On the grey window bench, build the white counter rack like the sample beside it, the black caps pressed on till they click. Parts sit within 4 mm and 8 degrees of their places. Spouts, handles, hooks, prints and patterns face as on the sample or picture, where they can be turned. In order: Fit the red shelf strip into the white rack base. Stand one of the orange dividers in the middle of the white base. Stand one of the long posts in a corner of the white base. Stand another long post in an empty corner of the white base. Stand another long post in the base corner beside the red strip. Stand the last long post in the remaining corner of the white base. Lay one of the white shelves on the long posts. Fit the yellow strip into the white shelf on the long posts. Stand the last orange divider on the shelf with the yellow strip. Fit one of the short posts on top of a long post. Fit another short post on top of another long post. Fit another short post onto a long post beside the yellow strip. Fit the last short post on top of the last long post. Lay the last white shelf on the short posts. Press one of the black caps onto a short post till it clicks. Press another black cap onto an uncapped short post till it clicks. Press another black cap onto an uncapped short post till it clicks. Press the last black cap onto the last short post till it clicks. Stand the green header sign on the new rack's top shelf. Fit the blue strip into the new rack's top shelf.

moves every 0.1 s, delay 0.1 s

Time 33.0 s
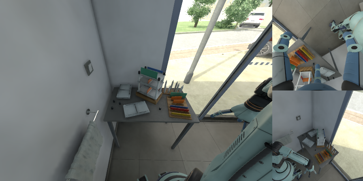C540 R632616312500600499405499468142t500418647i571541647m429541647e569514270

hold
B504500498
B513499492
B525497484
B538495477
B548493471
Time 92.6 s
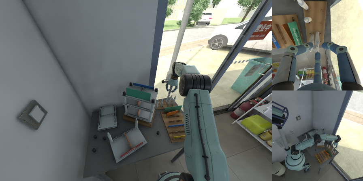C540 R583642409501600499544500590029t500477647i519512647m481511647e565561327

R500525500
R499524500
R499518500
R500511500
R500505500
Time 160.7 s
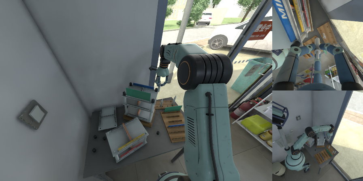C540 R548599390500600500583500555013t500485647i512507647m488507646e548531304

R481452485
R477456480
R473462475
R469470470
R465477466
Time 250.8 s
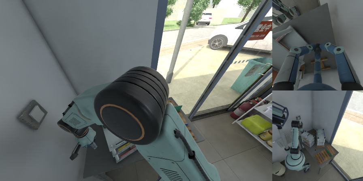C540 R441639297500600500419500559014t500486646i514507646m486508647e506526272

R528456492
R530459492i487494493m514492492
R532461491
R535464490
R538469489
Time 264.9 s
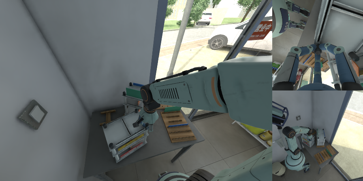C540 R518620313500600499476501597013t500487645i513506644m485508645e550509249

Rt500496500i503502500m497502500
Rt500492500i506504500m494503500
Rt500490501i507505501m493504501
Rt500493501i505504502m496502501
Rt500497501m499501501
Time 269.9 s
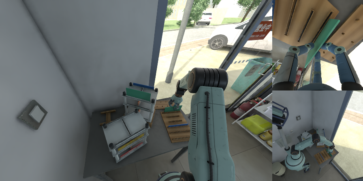C540 R590665383500600500484501599020t500481648i515509647m485509647e568549319

hold
hold
Rt500505500i495497500m505497500
hold
Rt500505500m505497500
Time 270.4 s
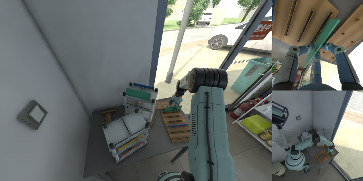C540 R590665383500600500484500599014t500485647i513507647m487507647e568549319

Rt500505500i495497499m506497499
Rt500505500i495497500m505497500
Rt500501500m505497500
Rt500499500i501500500m505496500
Rt500511495i489493493m512492492
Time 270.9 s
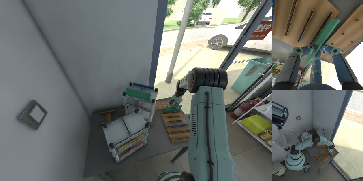C540 R590665383500600500484500599005t500487647i508505647m493505648e568549319

Rt500528482i470482473m530482472
Rt500541466i458476449m540476448
R500499500t500541461i458475442m541475441
R500493500t500540463i458475443
R500486500500499500500t500539465i459475444
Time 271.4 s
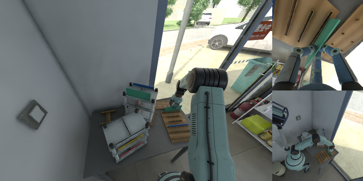C540 R590664383500600499484501599000t500492645i505505645m496504646e568549319

R499476500
R498466499500498500500
R496455498500494500500
R493448496499489500500
R490447495499484500500
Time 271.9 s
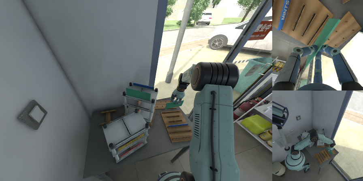C540 R588644382500600500475501597000t500492645i505505645m496504646e565539311

R487448494500480500500
R483449492500475500500
R480450491500471500500
R477452489500466500500
R474454488499463500500
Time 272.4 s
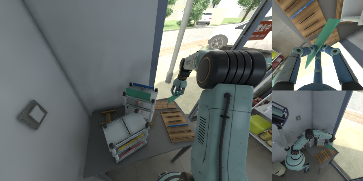C540 R580618378501600500436500577000t500492645i505505645m496504646e560528301

R471456486499462500500
R469457485500461501500
R467460483500461501500
R465462482499461500500
R463464481499461500500
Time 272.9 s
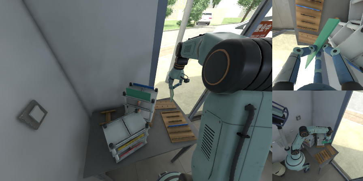C540 R561593369500600500400500508000t500492645i505505645m496504646e551518284

R462467480499461501500
R460469479499461501500
R460472478500461501500
R458475475500461501500
R457479473499461500500
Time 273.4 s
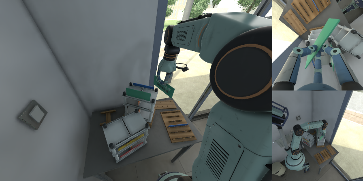C540 R542578358500600500417500444000t500492645i505505645m496504646e547514273

R455485473499461500500
R454491472499461501500
R454498472499461501500
R454504473499462501500
R453510475499463501500
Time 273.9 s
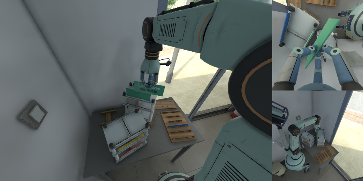C540 R515573342501600498483499401000t500492645i505505645m496504646e545511262

R453516477499465501500
R454521478499469501500
R455526479499473501500
R459531482500478501500
R462536485500483501500
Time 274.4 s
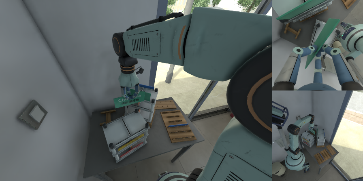C540 R491585330502600498539498408000t500492645i505505645m496504646e541511263

R471540488500489501500
R480542492500493501500
R489534496
R496522499
R500510500
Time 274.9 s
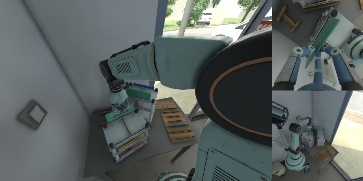C540 R481603326502600498550498413000t500492645i505504645m496504646e536513268

R501503500500500500500
hold
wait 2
R499500500499501500500
R499500501499502500500
R499501501
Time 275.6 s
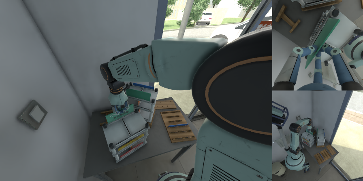C540 R480604326502600497549497413000t500492645i505505645m496504646e535514268

R500503500499501500500
R500504500
R500504500
R500505500
R500505500
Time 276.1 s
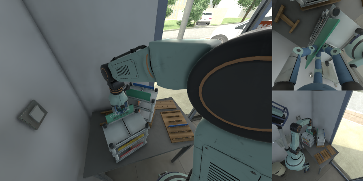C540 R480606326502600496548496412000t500492645i505505645m496504646e534514269

R500505500
R500504500
hold
hold
hold
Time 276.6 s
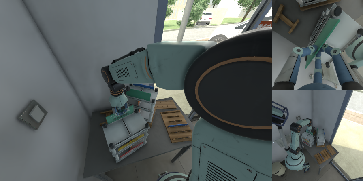C540 R480608326502600496548496412000t500492645i505505645m496504646e534514270

Rt500522486i473484477m527483476
Rt500499500i499500500m501500500
Rt500498500i501501500m498501500
Rt500496500i503502500m497502500
Rt500494499i506503499m492504499
Rt500492500i507503500m492503500
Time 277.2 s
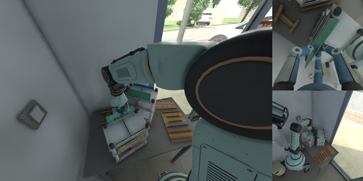C540 R480608326502600496548496412006t500487646i508506646m493506646e534514270

Rt500495500i506502501m493502500
Rt500499501
R500496500i502500501m498500500
R500490500
R501481500500501499500
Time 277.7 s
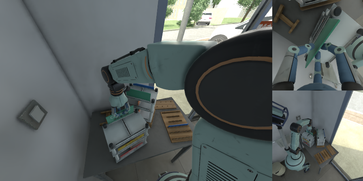C540 R480607326502600497548496412018t500482646i514509646m485509646e535514269

R502472500
R508468499500503500500m499500500
R517470499500506500500
R528479500500511500500
R538491501500516500500
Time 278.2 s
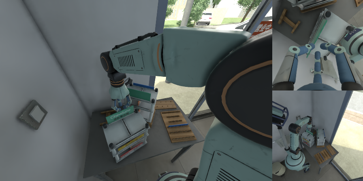C540 R486592326502600497541496409019t500482646i515508646m485509646e541511263

R545500502500522500500
R547508503500529500500
R546513505501534499500
R543515505500536499500
R539515506500536499500
